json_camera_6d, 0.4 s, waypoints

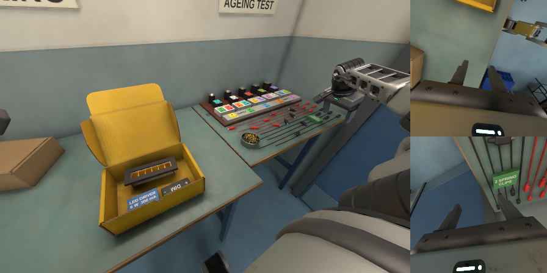R 570 -94 594, 44 60 67, -28 -61 74, 83. L -304 115 169, -12 80 59, 48 56 -67, 46. Base. Head -30 40. Camera 385, 0 -77 -64
{"right": {"position": [0.570, -0.094, 0.594], "rotation": [-0.855, 0.509, 0.101, -0.278, -0.613, 0.739], "gripper": 0.083}, "left": {"position": [-0.304, 0.115, 0.169], "rotation": [0.867, -0.199, 0.457, 0.483, 0.565, -0.669], "gripper": 0.046}, "base": [0.000, 0.000, 0.000], "head": [-0.523, 0.696]}

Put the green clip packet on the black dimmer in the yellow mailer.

{"right": {"position": [0.569, -0.095, 0.595], "rotation": [-0.854, 0.511, 0.101, -0.278, -0.611, 0.741], "gripper": 0.083}, "left": {"position": [-0.305, 0.115, 0.171], "rotation": [0.867, -0.200, 0.457, 0.483, 0.562, -0.671], "gripper": 0.046}, "base": [0.052, 0.001, 0.034], "head": [-0.521, 0.698]}
